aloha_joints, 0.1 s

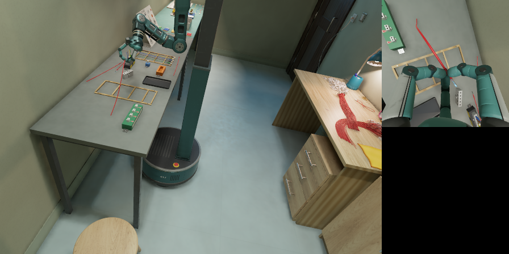R joints -15 -12 133 51 -108 73, 320 181 1022, 38 33 -87, 68 -73 2, 3, tips 0 -8 136, 12 7 136, -7 4 136. Torso joints 825. Base. Camera -119 1406 1620, -1 -78 -62, -98 -12 16
[-0.263, -0.202, 2.318, 0.882, -1.888, 1.277, 0.02, 0.000, -0.008, 0.136, 0.012, 0.007, 0.136, -0.007, 0.004, 0.136, 0.825, 0.000, 0.000, 0.000]

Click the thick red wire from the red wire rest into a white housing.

[-0.305, -0.213, 2.379, 0.832, -1.881, 1.142, 0.00, 0.000, -0.005, 0.133, 0.005, 0.003, 0.132, -0.001, 0.000, 0.131, 0.825, 0.000, 0.000, 0.000]
